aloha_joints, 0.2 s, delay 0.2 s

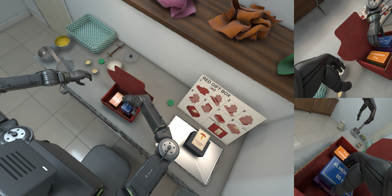R joints 78 18 -96 77 105 -47 -41, 518 53 72, 0 -1 -100, 0 100 -1, 60, tips 13 0 105, 17 72 106, 3 72 105, -11 72 102, -23 69 92. L joints 62 94 -73 129 59 -31 31, 459 318 189, 25 -9 -96, -91 33 -26, 36, tips 13 -15 104, 18 -63 105, 3 -64 106, -10 -64 102, -23 -66 92. Torso joints 685. Base. Camera 257 -178 967, 38 16 -91, 55 -83 8
[1.080, 1.641, -1.281, 2.249, 1.038, -0.541, 0.542, 0.44, 0.013, -0.015, 0.104, 0.018, -0.063, 0.105, 0.003, -0.064, 0.106, -0.010, -0.064, 0.102, -0.023, -0.066, 0.092, 1.358, 0.312, -1.683, 1.338, 1.827, -0.823, -0.724, 0.74, 0.013, 0.000, 0.105, 0.017, 0.072, 0.106, 0.003, 0.072, 0.105, -0.011, 0.072, 0.102, -0.023, 0.069, 0.092, 0.685, 0.000, 0.000, 0.000]

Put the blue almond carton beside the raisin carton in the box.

[1.079, 1.641, -1.283, 2.248, 1.037, -0.538, 0.542, 0.45, 0.012, -0.016, 0.105, 0.018, -0.063, 0.105, 0.003, -0.064, 0.106, -0.010, -0.064, 0.102, -0.024, -0.066, 0.092, 1.313, 0.299, -1.701, 1.300, 1.819, -0.783, -0.761, 0.56, 0.013, 0.016, 0.105, 0.017, 0.064, 0.105, 0.003, 0.067, 0.105, -0.011, 0.070, 0.102, -0.024, 0.069, 0.092, 0.685, 0.000, 0.000, 0.000]
